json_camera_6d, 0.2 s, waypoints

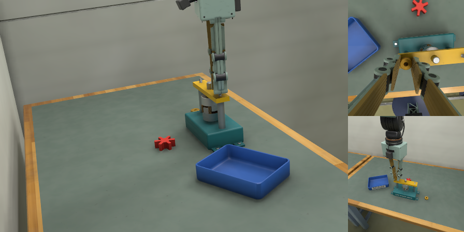R 111 -84 1168, 10 93 35, -7 -34 94, 27. Camera 510, -10 -93 -35
{"arm": {"position": [0.111, -0.084, 1.168], "rotation": [-0.993, 0.117, -0.028, -0.067, -0.343, 0.937], "gripper": 0.027}}

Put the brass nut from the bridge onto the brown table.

{"arm": {"position": [0.111, -0.085, 1.168], "rotation": [-0.991, 0.123, -0.044, -0.084, -0.341, 0.936], "gripper": 0.017}}
